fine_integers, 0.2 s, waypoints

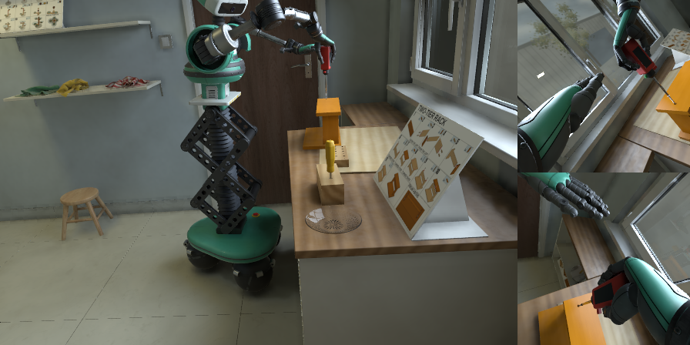R 489 147 1100, -3 3 -100, 68 74 0, 32, tips -5 22 121, 22 65 124, 6 74 125, -12 81 122, -27 69 110. L 462 343 1078, 54 -33 -78, -61 48 -63, 29, tips 55 -104 74, 27 -144 97, 4 -153 102, -18 -145 97, -40 -123 85. Base. Camera 519 -1814 1291, -19 92 -36, 98 17 -9
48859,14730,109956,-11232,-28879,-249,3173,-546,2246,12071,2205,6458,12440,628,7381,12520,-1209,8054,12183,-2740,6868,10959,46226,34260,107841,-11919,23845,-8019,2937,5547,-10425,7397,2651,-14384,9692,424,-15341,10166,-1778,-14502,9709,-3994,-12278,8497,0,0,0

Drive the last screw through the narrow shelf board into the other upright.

48825,14717,109352,-11240,-28896,-241,1733,1276,6866,10152,2026,4383,11581,428,5651,12021,-1056,7236,12059,-2732,6855,10957,46209,34209,107885,-11916,23842,-8018,2931,5550,-10463,7414,2650,-14393,9699,423,-15308,10207,-1761,-14456,9767,-3977,-12191,8564,26,2,0
